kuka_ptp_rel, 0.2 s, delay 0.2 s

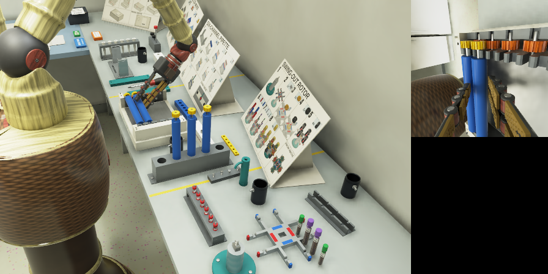R joints -32 47 33 66 15 78 108, 395 308 102, -71 -14 -69, 69 2 -72, 34. Torso joints 341. Base. Camera 121 -1006 886, 31 75 -59, 93 -36 3

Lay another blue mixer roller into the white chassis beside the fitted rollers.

PTP_REL {A1 2.34, A2 -6.97, A3 0.97, A4 5.01, A5 0.42, A6 -0.89, A7 -2.56}
GRIP(40.6)
